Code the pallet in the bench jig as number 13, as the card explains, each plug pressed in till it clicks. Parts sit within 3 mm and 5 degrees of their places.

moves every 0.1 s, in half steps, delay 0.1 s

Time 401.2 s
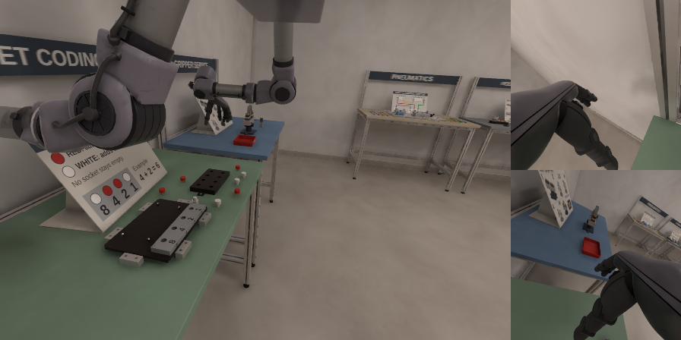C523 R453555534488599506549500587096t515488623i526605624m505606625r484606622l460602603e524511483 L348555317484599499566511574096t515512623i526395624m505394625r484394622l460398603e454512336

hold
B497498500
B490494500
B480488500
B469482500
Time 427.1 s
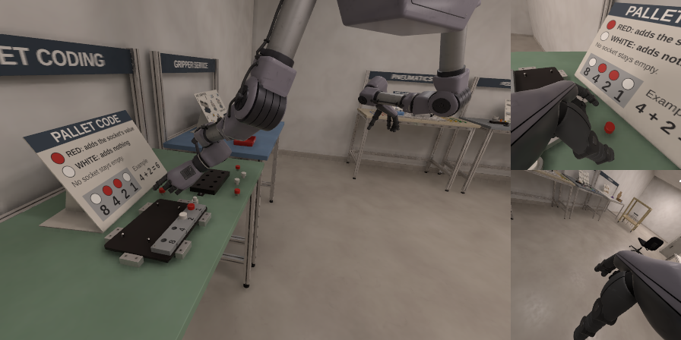C523 R656555550497599513599500517096t515488623i526605624m505606625r484606622l460602603e661511463 L426596442443571543553492584052t515499624i525407626m505457574r489460566l473462560e501514388

L475528513t500489500i499510500
L484526509t500488500i499511500
L490518504t500489500i499511500
L496510502t500490500i499511500
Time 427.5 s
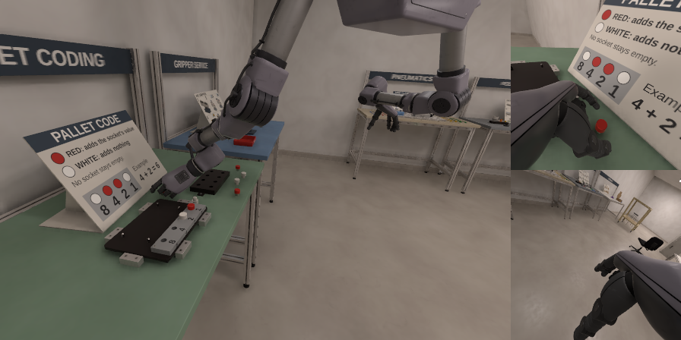C523 R656555550497599513599500517096t515488623i526605624m505606625r484606622l460602603e661511463 L421600445443570543553492584037t515489624i524418626m505457574r489460566l473462560e498514395

Lt500492500i499511500
Lt500493500i499511500
Lt500492500i499511500
Lt500490500i499506500
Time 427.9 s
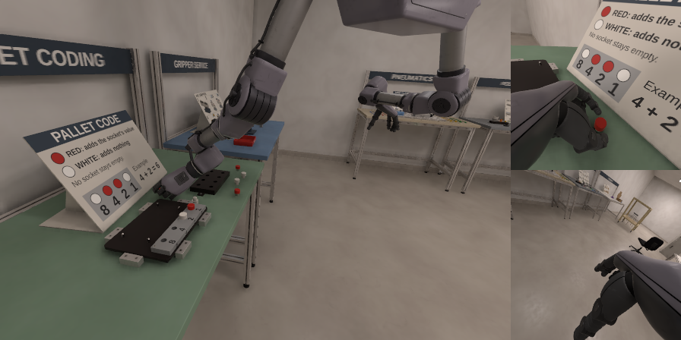C523 R656555550497599513599500517096t515488623i526605624m505606625r484606622l460602603e661511463 L421602445443571542553492584019t515478624i522431626m505457574r489460566l473462560e498513397

Lt500490500i499506500
Lt501497499i500507498l500500499
Lt501492497i499515495m500500498r500500498l500500498
Lt502485494i498521491m500500497r500500497l500500497
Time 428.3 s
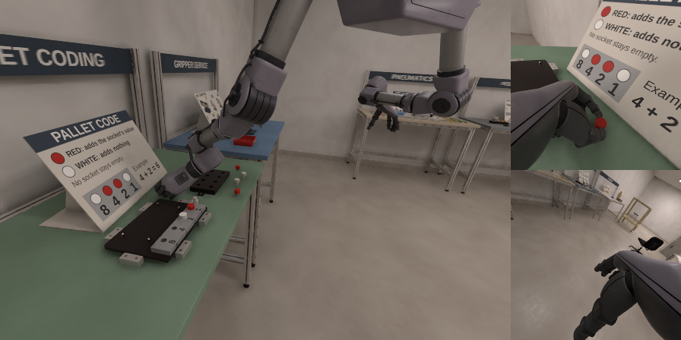C523 R656555550497599513599500517096t515488623i526605624m505606625r484606622l460602603e661511463 L421602445443571542553492584008t515470625i522438626m505457574r489460566l473462560e498513397

Lt502481493m500500497
Lt503479494m500500497r500500497l500500498
Lm500500497r500500497l500500498
L500496498t505481494m500500497l500500498
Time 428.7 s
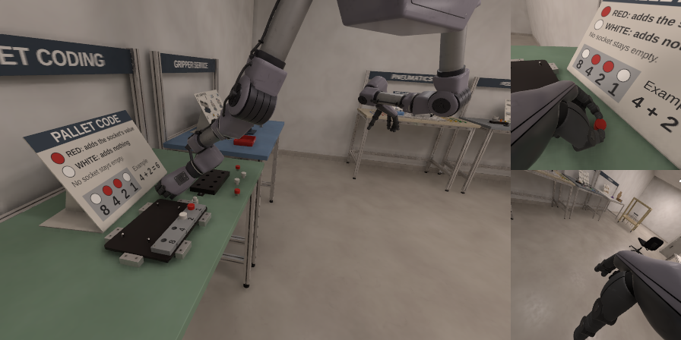C523 R656555550497599513599500517096t515488623i526605624m505606625r484606622l460602603e661511463 L421602445443571542553492584007t512471623i521441625m505456571r489460562l473462557e498513397

L504480492500498500500i499518493m500500497r500500497l500500498
L507460484502496500500
L518448461502496498500t506481494m500500497r500499497l500499498
L529446441502494498500
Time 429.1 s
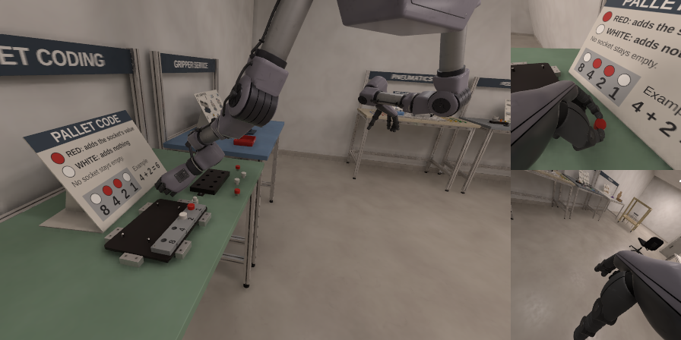C523 R656555550497599513599501517096t515488623i526605624m505606625r484606622l460602603e661511463 L421597443443570542552491585006t512470623i522441625m505456567r489460559l473462554e498513391

L541456422502494498500i499520492m500500497r500499498l500499498
L544470414502494498500
L548484408502494498500
L548492406502492500500m500499499r500498499l500499499
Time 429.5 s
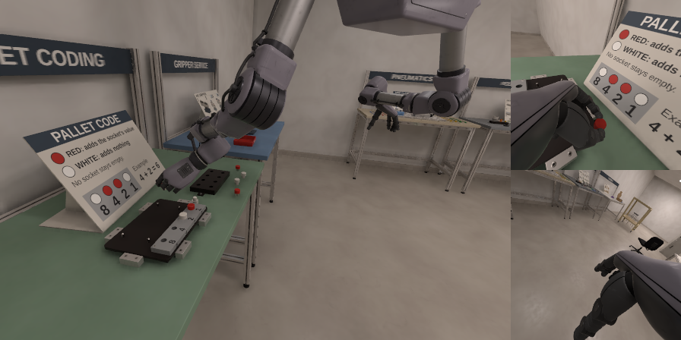C523 R656555550497599513598501517096t515488623i526605624m505606625r484606622l460602603e661511463 L429588429442571540548489587007t513470624i522441626m505456564r488459557l473461552e501509371

L548496406502492500500
L546498408502494498500
L546500410502494498500
L546504410502492498500
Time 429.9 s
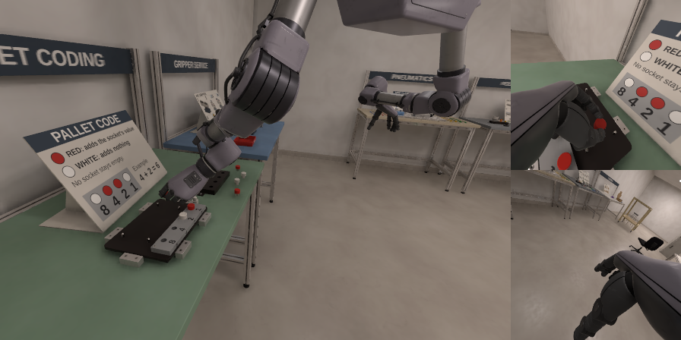C523 R656555550497599513598501517096t515488623i526605624m505606625r484606622l460602603e661511463 L439587409441571538543488589007t513470624i522441626m505455563r488457556l472460551e504502354

L544512412502492498500
L540520418502494498500
L530526443502496500500
L520526463500496500500
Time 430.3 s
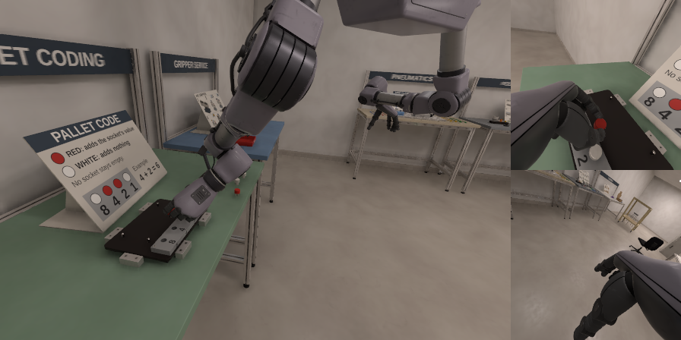C523 R656555550497599513599501517096t515488623i526605624m505606625r484606622l460602603e661511463 L448589391440571537539486591007t513470624i522441626m505455563r488457555l472460551e507495344

L509518484
Lt506482494i498520491l500499499
hold
hold
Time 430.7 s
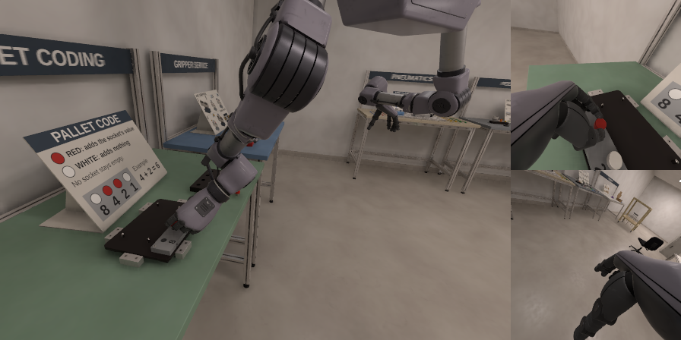C523 R656555550497599513599500517096t515488623i526605624m505606625r484606622l460602603e661511463 L451593385439571536537486592007t513470624i522441626m505455563r488457555l472460551e510496343

hold
L500498504
L498498504
L498502504
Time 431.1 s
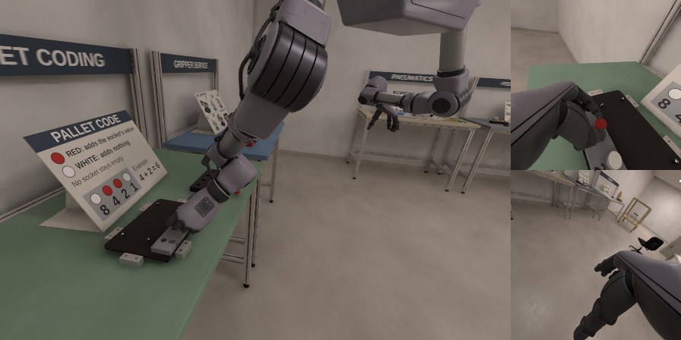C523 R656555550497599513599500517096t515488623i526605624m505606625r484606622l460602603e661511463 L451592386440571536537486592008t514471624i521441625m505455563r488457555l472459550e510496343

L500508500
L502512500
L500512500
L500512502
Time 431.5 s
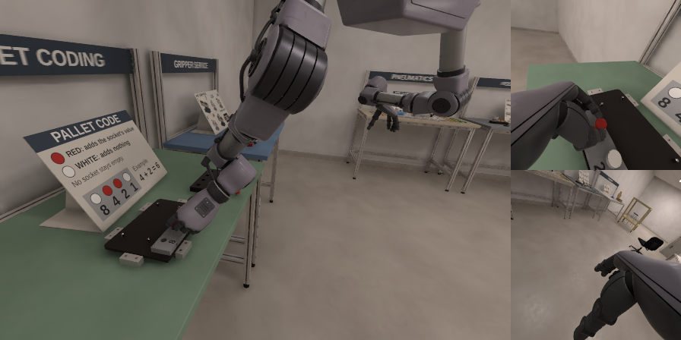C523 R656555550497599513599500517096t515488623i526605624m505606625r484606622l460602603e661511463 L451594386439571535537486592008t515471624i521441625m505455563r488457555l472459550e511496344

L500512502
Lt501482495
L502508504500500498500
L502508504
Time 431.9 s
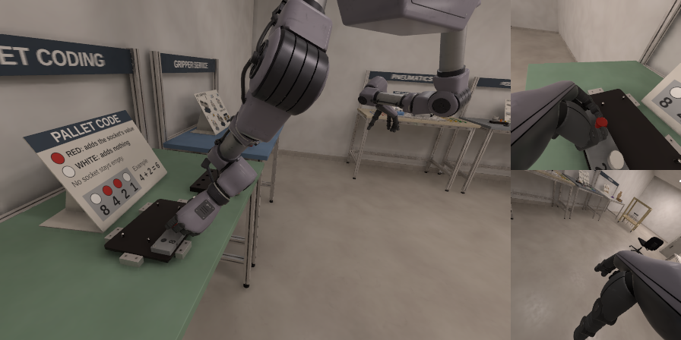C523 R656555550497599513598501517096t515488623i526605624m505606625r484606622l460602603e661511463 L451594385439571536537486592008t519470623i522440626m505455563r488457555l472459550e511497345

L502510504t498483495
L502510504
L502510504
hold
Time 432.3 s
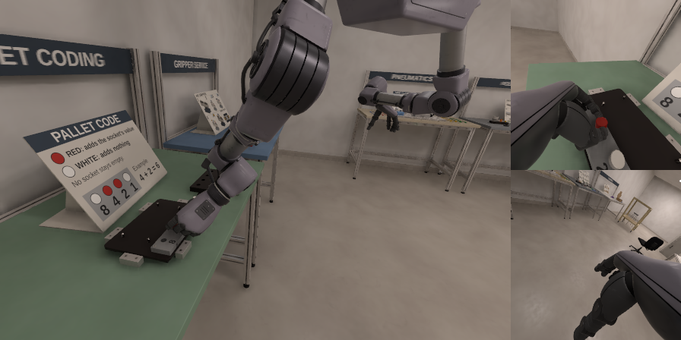C523 R655555550497599513599501517096t515488623i526605624m505606625r484606622l460602603e661511463 L451595385440571536537485592008t519470623i522440626m505455563r488457555l472459550e511497344

hold
L502512504t498476492i498526487
Lt498475491i498528486
L504512504t500474491
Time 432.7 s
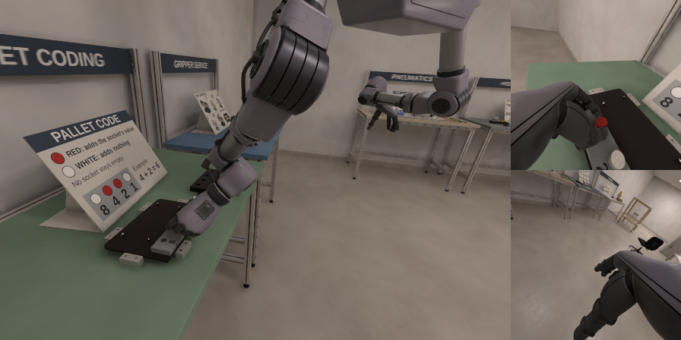C523 R655555550497599513599501517096t515488623i526605624m505606625r484606622l460602603e661511463 L451595385439571536537485592007t519470623i522440626m505455563r488457555l472459550e511497345

L504514504
hold
L504514504
hold
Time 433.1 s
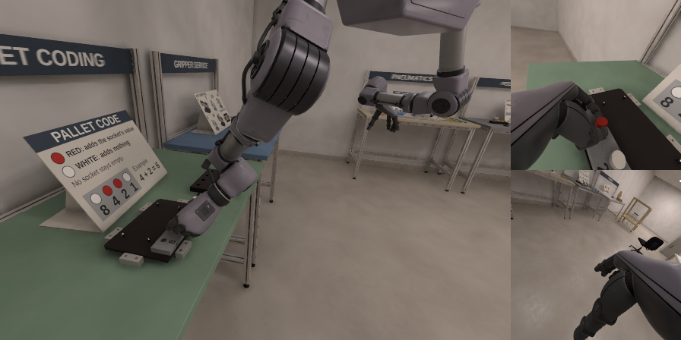C523 R655555550497599513598501517096t515488623i526605624m505606625r484606622l460602603e661511463 L451595385439571536537485592007t519470623i522440626m505455563r488457555l472459550e512497345

hold
hold
L502514506
hold
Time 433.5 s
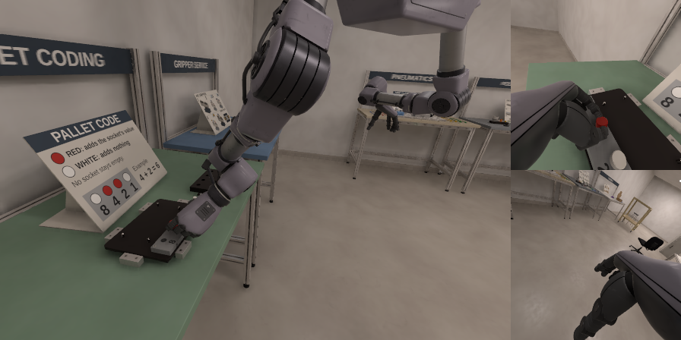C523 R655555550497599513599501517096t515488623i526605624m505606625r484606622l460602603e661511463 L451595385439571536537485592007t520470623i522440626m505455563r488457555l472459550e512497345

hold
hold
hold
L504514506
hold
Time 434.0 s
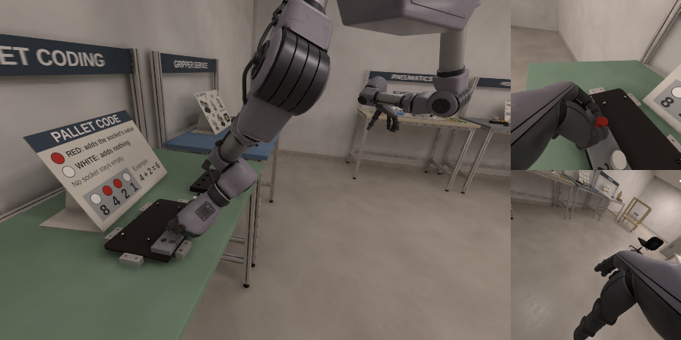C523 R655555550497599513599501517096t515488623i526605624m505606625r484606622l460602603e661511463 L451595385439571536537485592007t520470623i522440626m505455563r488457555l472459550e512497345

L504516506
hold
L502514506
L502514506
